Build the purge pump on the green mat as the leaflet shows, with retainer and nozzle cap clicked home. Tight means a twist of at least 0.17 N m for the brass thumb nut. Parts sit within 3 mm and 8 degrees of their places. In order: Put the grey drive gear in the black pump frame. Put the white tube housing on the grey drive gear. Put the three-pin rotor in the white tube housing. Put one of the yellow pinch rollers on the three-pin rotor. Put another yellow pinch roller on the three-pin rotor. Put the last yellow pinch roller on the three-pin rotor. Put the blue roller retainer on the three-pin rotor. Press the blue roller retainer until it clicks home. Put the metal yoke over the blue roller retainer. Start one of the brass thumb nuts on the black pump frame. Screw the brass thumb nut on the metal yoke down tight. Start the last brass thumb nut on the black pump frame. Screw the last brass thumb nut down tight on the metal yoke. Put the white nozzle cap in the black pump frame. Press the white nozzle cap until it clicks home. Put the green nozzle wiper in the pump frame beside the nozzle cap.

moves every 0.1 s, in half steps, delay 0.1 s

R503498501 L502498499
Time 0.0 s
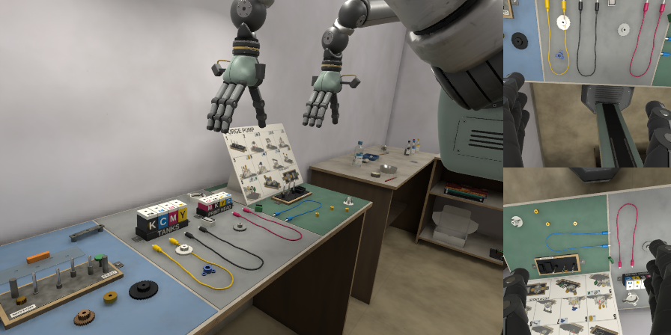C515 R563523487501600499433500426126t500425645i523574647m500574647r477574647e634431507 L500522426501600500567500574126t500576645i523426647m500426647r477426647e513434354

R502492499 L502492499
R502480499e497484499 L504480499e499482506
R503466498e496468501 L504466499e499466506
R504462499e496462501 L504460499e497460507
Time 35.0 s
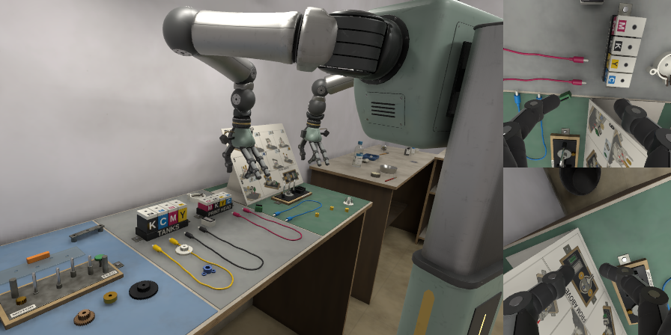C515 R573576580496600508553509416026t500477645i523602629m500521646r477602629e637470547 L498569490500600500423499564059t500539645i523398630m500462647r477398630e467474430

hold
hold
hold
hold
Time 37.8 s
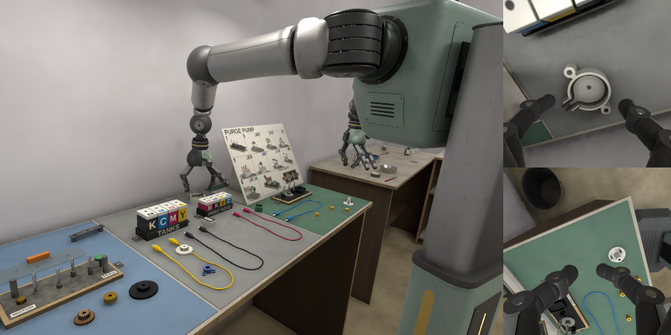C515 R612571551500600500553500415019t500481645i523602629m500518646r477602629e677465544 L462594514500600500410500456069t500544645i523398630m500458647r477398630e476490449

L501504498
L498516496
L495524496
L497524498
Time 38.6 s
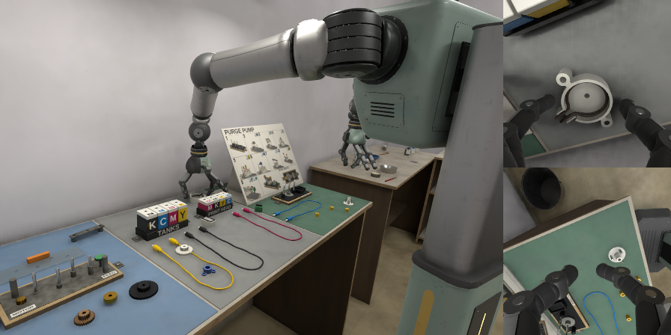C515 R612571551500600500553500415019t500481645i523602629m500518646r477602629e677465544 L462601514500600500410500456069t500544645i523398630m500458647r477398630e478494450

hold
hold
hold
L501498496500498500500t500497500m500504500
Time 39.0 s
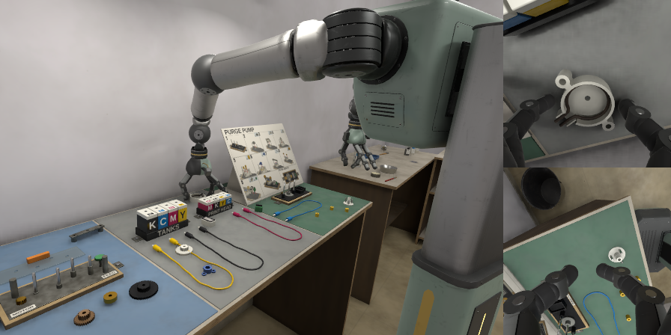C515 R612571551500600500553500415019t500481645i523602629m500518646r477602629e677465544 L462602514500600500410500456069t500544645i523398630m500458647r477398630e478495451

L499500494t500493500m500507500
Lt500490500m500510500
Lt500498500m500503500
L501498498t500494499i500502502m500509499r500502502
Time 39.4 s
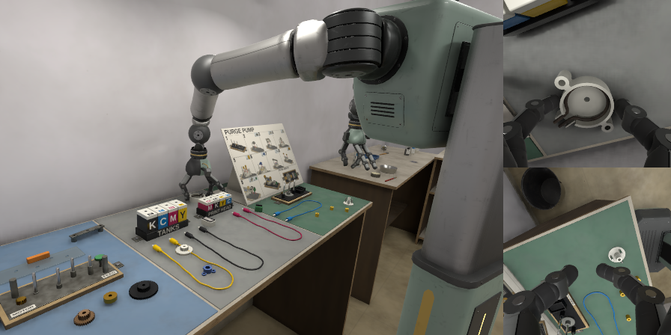C515 R612571551500600500553500415019t500481645i523602629m500518646r477602629e677465544 L461603514500600500410500455056t500538645i523398630m500465647r477398630e478495450

Lt500497499i500499500m500505499r500499500
Lt500492499i500504503m500512498r500504503
Lt500487498i500506505m500519496r500506505
Lt500486498i500508506m500520496r500508506
Lt500485497i500505504m500520495r500505504
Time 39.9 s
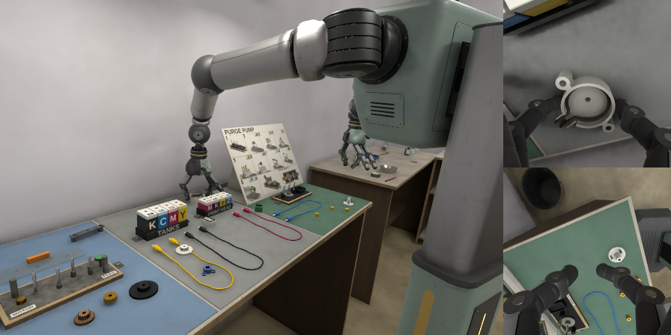C515 R612571551500600500553500415019t500481645i523602629m500518646r477602629e677465544 L461603514500600500410500455052t500536645i523405636m500467646r477405636e478495451

L502494497i500503502m500520495r500503502
L504480498i500501501r500501501e500486507
L502464497
L497458490i500502501r500502501
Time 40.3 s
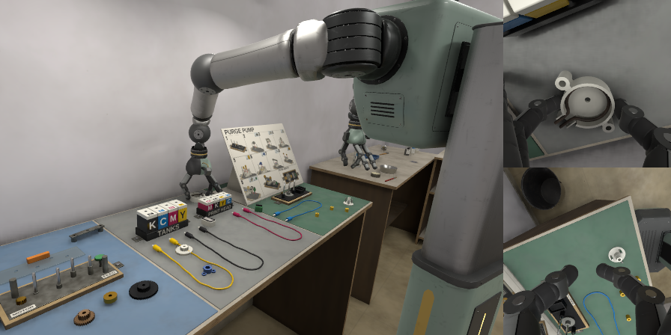C515 R612571551500600500553500415019t500481645i523602629m500518646r477602629e677465544 L462601514500600500410500456051t500536645i523410639m500467646r477410639e478494450

L490462480
L481462473
L480456470i500503502r500503502
L494430475498504499500i500504502r500504502
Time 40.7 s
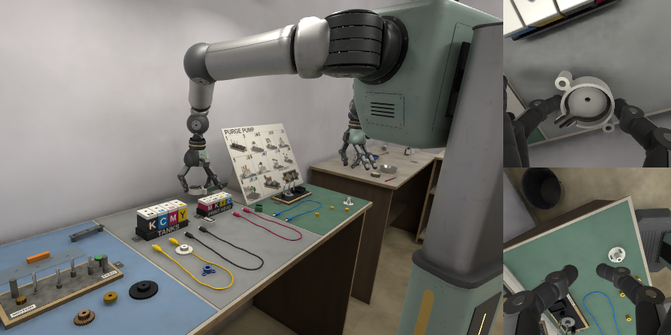C515 R612571551500600500553500415019t500481645i523602629m500518646r477602629e677465544 L459592510500600500410500455051t500536645i523412640m500467646r477412640e473487443

L514412475498510499500
L547430458500524500500
L576466434500540500500i500503501r500503501e475460441
L587488420498546499500e480466444
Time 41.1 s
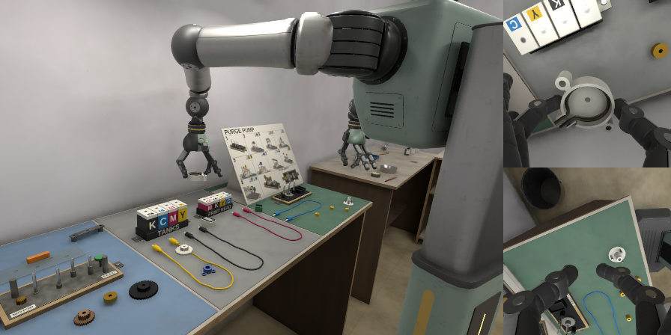C515 R612571552500600500553500415019t500481645i523602629m500518646r477602629e677465544 L465577502500600500405500468051t500536645i523416643m500467646r477416643e467478432

R501498498 L589496420498548499500i500504502r500504502e485480451
L593502422498550499500i500504502r500504502
L594502431498552499500
L602500452498558499500
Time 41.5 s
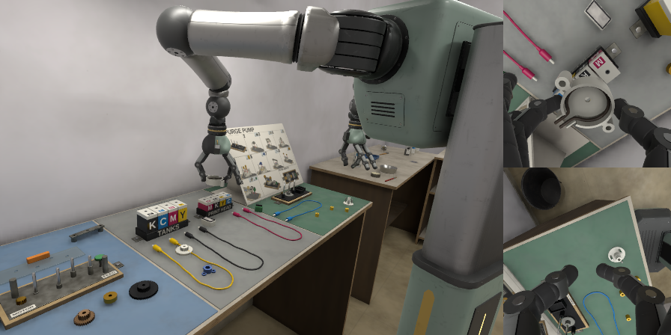C515 R612571551500600500553500415019t500481645i523602629m500518646r477602629e677465544 L484576486500600500400500505051t500536645i523421645m500467646r477421645e464475421

L608498484500560500500
L606500526500560500500e527498584
L596500559498554499500e540492609
L587498577498550499500
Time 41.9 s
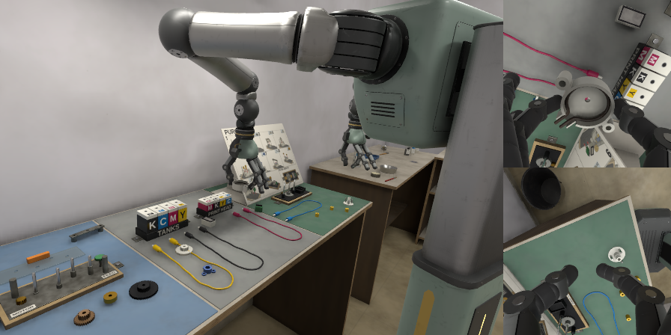C515 R612571551500600500553500415019t500481645i523602629m500518646r477602629e677465544 L504576484500600501410499544051t500536645i523422645m500467646r477422645e466475430

L583498582500550500500
L581498582500548500500
L579496581500548500500
L581498582503548500500
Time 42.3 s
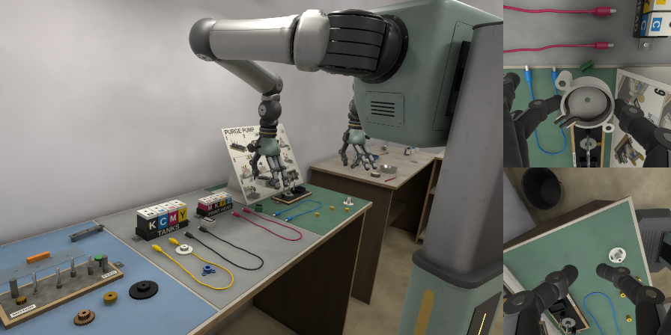C515 R612571552500600500553500415019t500481645i523602629m500518646r477602629e677465544 L525577505500600499436501577051t500536645i523422645m500467646r477422645e483474459

L581498582503548500500e583496582
Re494500501 L581498582500548500500e590492579
L576496581502546501500
L568502572503542500500
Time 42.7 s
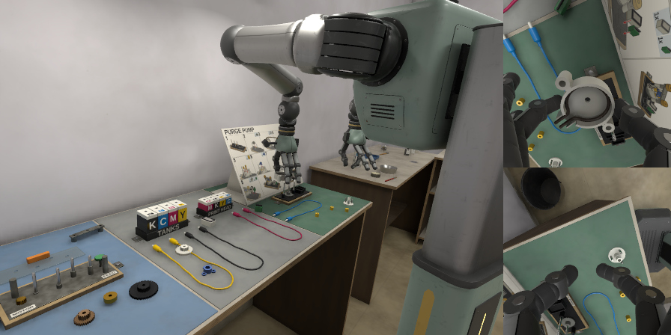C515 R612571552500600500553500415019t500481645i523602629m500518646r477602629e677465544 L542576523500600499468501595051t500536645i523422645m500467646r477422645e502473475

L558510559501536498500
L535516537503522500500
L515524514503510500500
L503518500
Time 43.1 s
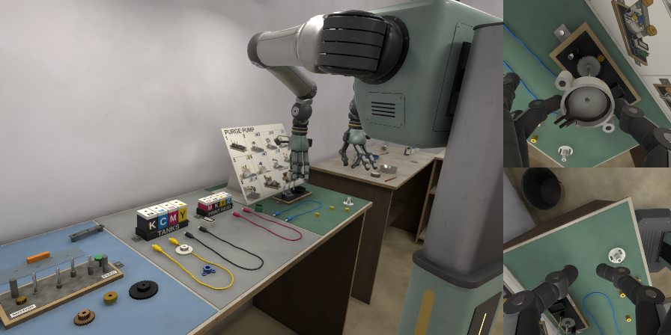C515 R612572552500600500553500415019t500481645i523602629m500518646r477602629e677465544 L553579535500600500490500599051t500536645i523422645m500467646r477422645e513475482

hold
hold
hold
hold
